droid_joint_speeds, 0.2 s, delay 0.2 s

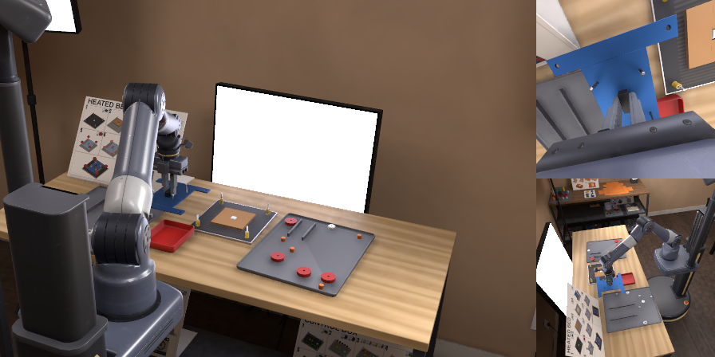R joints -20 56 58 0 66 20, 608 199 92, 0 1 -100, -1 -100 -1, 15. Torso joints 499. Base. Camera -966 -744 976, 85 33 -42, 37 -93 3

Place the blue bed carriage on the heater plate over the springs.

[0.40, 0.03, -0.05, 0.02, 0.04, -0.42, 1.00, 0.000, 0.000, 0.000, 0.00]
